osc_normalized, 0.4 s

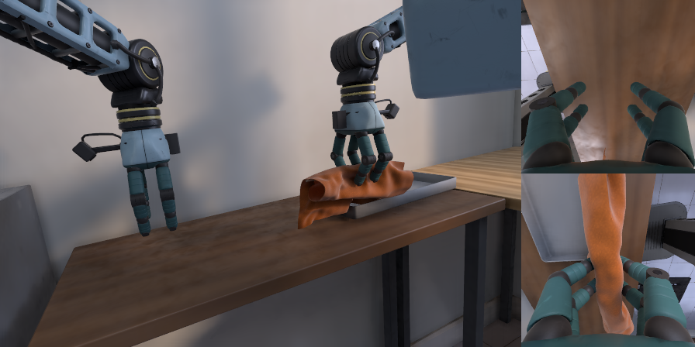R 359 -103 93, 1 1 -100, -99 13 -1, 15, tips 19 -17 131, 19 15 130, -19 15 130, -19 -17 131. L 448 251 86, 0 0 -100, 98 -19 0, 59, tips 19 38 131, 19 -38 131, -19 -38 132, -19 38 132. Base. Camera -17 326 216, 85 -49 -18, -51 -85 -11

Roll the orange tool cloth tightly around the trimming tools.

[-0.074, -0.390, -0.011, -0.002, 0.008, 0.011, 0.99, 0.000, 0.000, 0.000, 0.000, 0.000, 0.000, 0.000, 0.000, 0.000, 0.000, 0.000, 0.000, 0.000, -0.002, 0.001, 0.000, 0.000, 0.000, -0.06, 0.000, 0.000, 0.000, 0.000, 0.000, 0.000, 0.000, 0.000, 0.000, 0.000, 0.000, 0.000, 0.000, 0.000, 0.000]
